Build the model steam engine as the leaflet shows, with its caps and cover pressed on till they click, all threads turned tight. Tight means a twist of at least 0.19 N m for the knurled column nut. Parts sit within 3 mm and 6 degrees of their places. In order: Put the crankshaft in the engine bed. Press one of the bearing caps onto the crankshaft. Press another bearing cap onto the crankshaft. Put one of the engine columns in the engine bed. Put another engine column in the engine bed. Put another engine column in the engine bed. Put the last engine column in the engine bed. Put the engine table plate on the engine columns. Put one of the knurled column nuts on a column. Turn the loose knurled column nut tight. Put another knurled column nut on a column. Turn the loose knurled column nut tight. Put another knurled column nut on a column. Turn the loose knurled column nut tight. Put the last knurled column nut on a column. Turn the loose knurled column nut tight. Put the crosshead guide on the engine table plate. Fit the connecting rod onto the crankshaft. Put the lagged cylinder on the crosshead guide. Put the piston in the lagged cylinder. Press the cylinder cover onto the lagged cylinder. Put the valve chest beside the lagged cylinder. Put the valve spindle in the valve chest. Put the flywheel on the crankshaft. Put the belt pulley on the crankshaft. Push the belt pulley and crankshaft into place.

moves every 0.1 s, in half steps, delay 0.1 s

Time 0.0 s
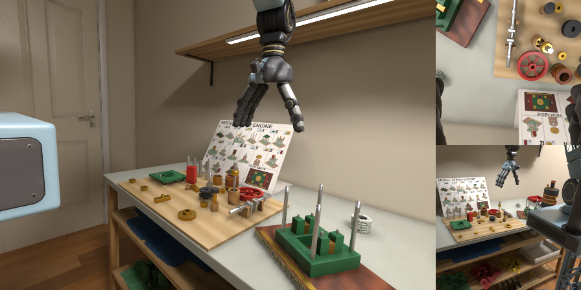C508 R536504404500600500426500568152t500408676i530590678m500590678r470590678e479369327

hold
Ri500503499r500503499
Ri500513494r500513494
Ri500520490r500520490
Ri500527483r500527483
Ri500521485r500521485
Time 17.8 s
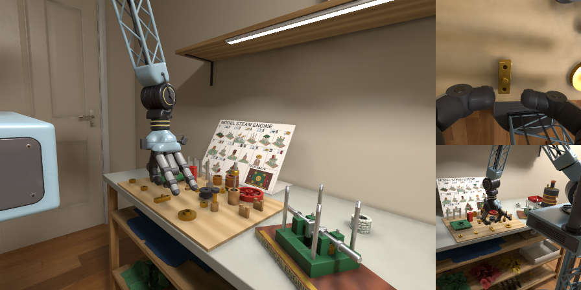C508 R459558412507599493569490428028t500473658i530625657m500524660r470625657e426383379

R501544502
R500538500
R502528499
R499516498
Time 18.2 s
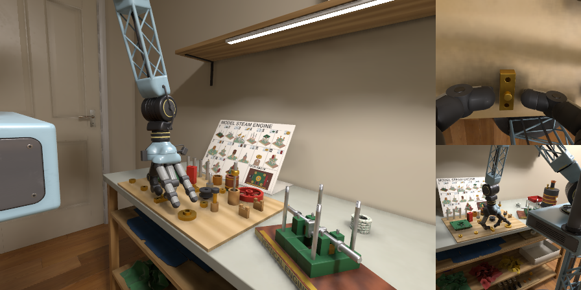C508 R459567413507599493569490428028t500473658i530625657m500524660r470625657e428389385

hold
hold
hold
Rt500502500m500497500
R500502500t500504500m500495500
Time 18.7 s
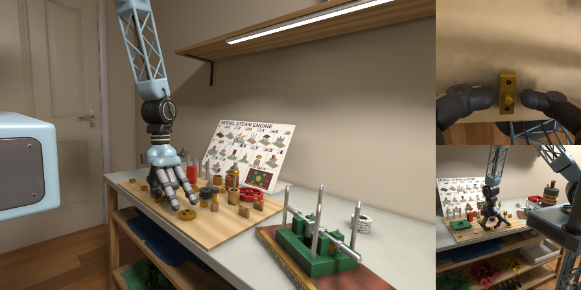C508 R459568413507599493569490428027t500473658i530625657m500524660r470625657e429390387

Rm500495500
Rt500504499m500495500
Rt500504499m500495500
Rt500504500m500495500
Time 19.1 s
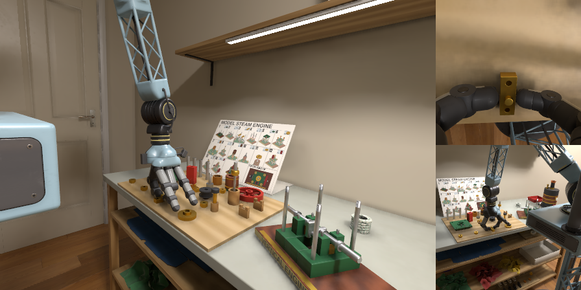C508 R459569413507599493569490428018t500477658i530625657m500518660r470625657e429391387

Rm500499500
Rt500502498m500495497
Rt500509494i500496503m500483490r500496503
Rt500516490i500493506m500473482r500493506
Rt500518489i500493506m500472481r500493506
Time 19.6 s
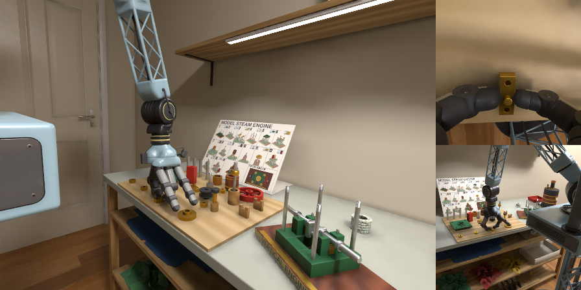C508 R459569413507599493569490428012t500480657i530623658m500515659r470623658e429391387

Rt500519488i500492506m500471481r500492506
R500496500t500520488i500492506r500492506
R500492500i500492506r500492506
R501484497t500520487i500492505m500471480r500492505
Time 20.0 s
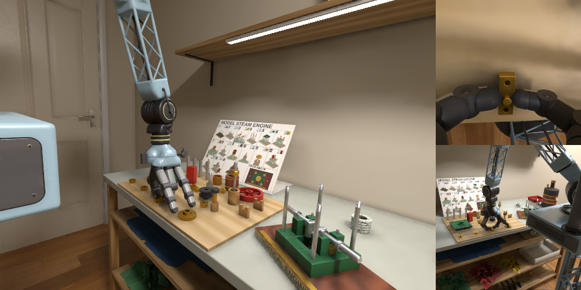C508 R459568413507599493569490428011t500480658i530614666m500514659r470614666e429390387

R501476497i500493505r500493504
R500474500
R501478502i500496502r500494503
R500486500i500501499r500494503
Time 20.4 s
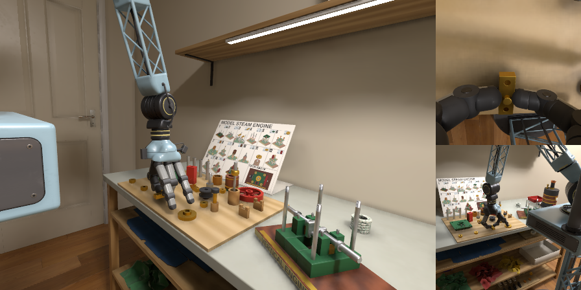C508 R459564412507600493569490428011t500480658i530606671m500514660r470605671e428387384

R500494500i500502499r500494503
Ri500498501r500495502
Ri500498501r500495502
R504498499
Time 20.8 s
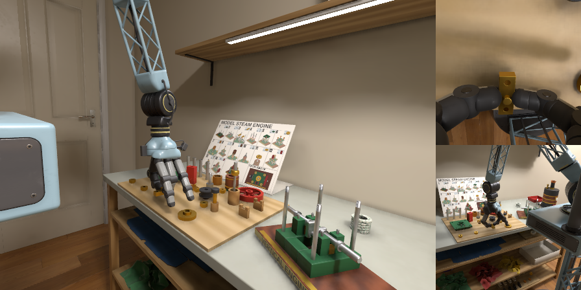C508 R459563412507599493569490428011t500480658i530606672m500514660r470598675e427386383

R517488488500504500500i500499500
R533478473500510500500i500498501
R553464458500518500500i500497502
R571454443500524500500i500496502
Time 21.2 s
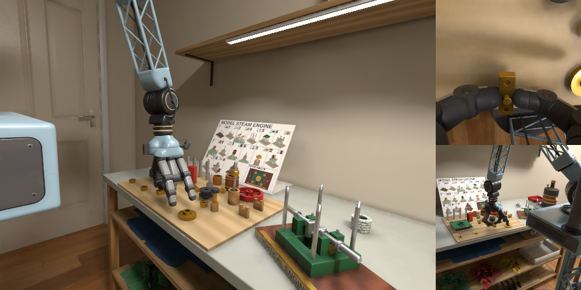C508 R462560410507599493566490426011t500480658i530602673m500514660r470595676e429384381

R584446436500526500500i500498501e543460447
R589442434497526499500e541460443
R592442436497526499500i500499500e536464445
R594444435500526500500e532468446
